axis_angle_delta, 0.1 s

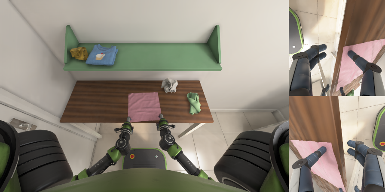R 370 -117 797, 50 7 -86, -86 5 -50, 53, tips 0 -36 145, 12 34 146, -12 34 146. L 346 107 797, 50 -6 -86, 87 6 50, 53, tips 0 36 146, 12 -34 147, -12 -34 147. Base. Camera 99 0 1614, 52 0 -85, 0 -100 0

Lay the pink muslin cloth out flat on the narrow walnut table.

right position: -1.0 0.0 -0.1; gripper: 5.2; thumb: 0.0 0.0 0.0; index: 0.0 0.0 0.1; middle: 0.0 0.0 0.0
left position: -0.4 0.0 -0.1; rotation: 0.00 -1.00 -0.02 0.2; gripper: 5.3; thumb: 0.0 -0.1 0.0; index: 0.0 0.0 0.0; middle: 0.0 0.0 0.0
base: 0.0 0.0 0.0
